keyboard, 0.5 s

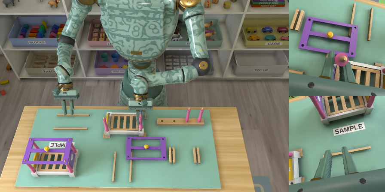R -392 1122 748, 0 82 -58, -100 1 1, 23. L -36 1140 697, -2 83 -55, -100 -1 2, 12. Base. Camera 1273, -1 80 60, 100 2 0

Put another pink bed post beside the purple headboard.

L> f7 w1 x12
